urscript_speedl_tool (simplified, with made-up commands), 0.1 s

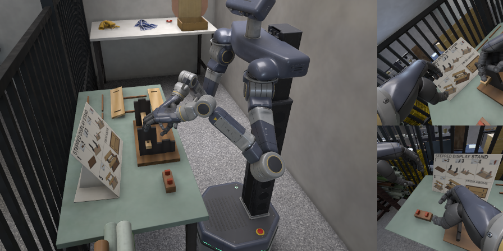R -80 705 1070, 14 74 -66, -98 0 -21, 23, tips 15 21 124, 15 73 126, 6 43 75, -10 40 66, -21 39 60. L -124 645 957, -43 90 10, 89 44 -16, 44, tips 15 -17 124, 21 -76 125, 4 -76 125, -13 -77 121, -28 -79 109. Base. Camera 916, 0 55 84, 100 0 0

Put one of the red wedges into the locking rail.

right: speedl(in_tool([0.002, 0.042, 0.237, 0.01, -0.41, -0.01]), a=5)
right: rq_move(195)
right: set_thumb([0.000, 0.000, 0.000])
right: set_index([0.000, 0.000, 0.000])
right: set_middle([0.000, 0.000, 0.000])
right: set_ring([0.000, 0.000, 0.000])
right: set_little([0.000, 0.000, 0.000])
left: speedl(in_tool([-0.159, 0.066, -0.040, 0.33, 0.10, 0.27]), a=5)
left: rq_move(138)
left: set_thumb([0.000, 0.000, 0.000])
left: set_index([0.000, 0.000, 0.000])
left: set_middle([0.000, 0.000, 0.000])
left: set_ring([0.000, 0.000, 0.000])
left: set_little([0.000, 0.000, 0.000])
set_base([0.000, 0.000, 0.00])
